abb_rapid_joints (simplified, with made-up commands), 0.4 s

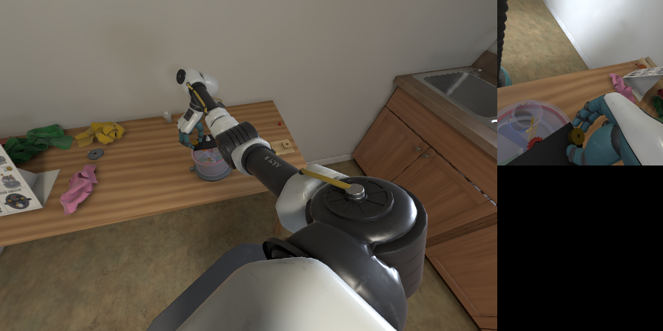R joints 59 13 43 45 -106 -91, 583 -262 144, 0 0 -100, -1 100 0, 26, tips 15 26 125, 24 68 126, 6 67 125, -10 41 66, -21 39 59. Torso joints 456. Base. Head -43 53. Camera 48 -55 690, 44 -41 -80, -68 -73 0
MoveAbsJ [58.6,13.3,42.6,44.7,-105.6,-91.4], v10, fine, tool0;
g_MoveTo 26.4;
Set_thumb [15.2,26.1,124.5];
Set_index [24.1,67.9,125.7];
Set_middle [6.4,66.9,124.8];
Set_ring [-10.0,40.7,65.6];
Set_little [-21.0,39.4,59.4];
Set_torso [455.9];
Set_base [0.0,0.0,0.0];
Set_head [-43.1,52.6];

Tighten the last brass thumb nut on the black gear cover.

MoveAbsJ [57.1,13.6,45.2,45.4,-105.1,-88.6], v30, fine, tool0;
g_MoveTo 4.7;
Set_thumb [15.2,31.1,124.5];
Set_index [24.1,60.8,125.7];
Set_middle [6.4,62.9,125.8];
Set_ring [-10.1,40.7,65.3];
Set_little [-21.2,39.5,58.7];
Set_base [0.2,0.0,0.0];
Set_head [-42.9,52.6];
